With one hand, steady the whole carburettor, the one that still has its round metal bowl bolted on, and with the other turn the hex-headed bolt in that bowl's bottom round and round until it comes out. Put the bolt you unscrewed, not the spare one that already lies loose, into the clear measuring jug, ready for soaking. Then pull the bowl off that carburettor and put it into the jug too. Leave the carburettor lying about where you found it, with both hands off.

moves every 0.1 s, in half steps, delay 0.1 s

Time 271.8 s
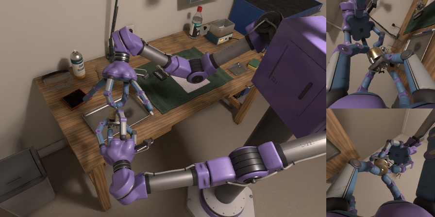C548 R469675402494567426451433444014t500483663i646500658m500516663r354500657 L469684391474500597592532524038t500527676i560500679m497470678r441500678

R500500500494564430500
R500500500494564428500
R500500500494564428500
R500500500494564428500
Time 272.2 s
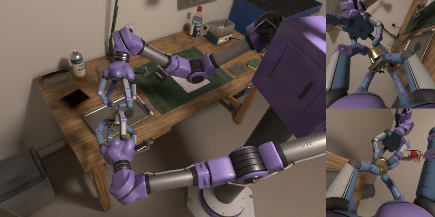C548 R469675402493567426406471482014t500483663i646500658m500516663r354500657 L469684391474500597592532524038t500527676i560500679m497470678r441500678

R500500500494564428500
R500500500494566430500
R500498500494566430500
R502500500496558435500
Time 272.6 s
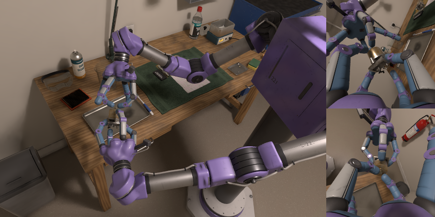C548 R469675402493567426408524530014t500483663i646500658m500516663r354500657 L469684391474500597592532524038t500527676i560500679m497470678r441500678

R500500500496546446500
R500500500496530466500
R500500500499514486500
hold
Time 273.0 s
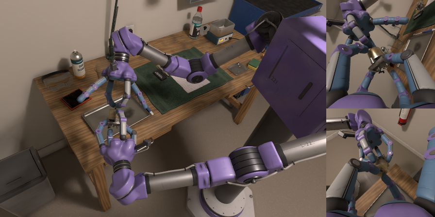C548 R469675402494567426439556556014t500483663i646500658m500516663r354500657 L469684391474500597592532524038t500527676i560500679m497470678r441500678

hold
Rt500501500m500499500
Rt500505500m500495500
hold
Rt500505500m500495500
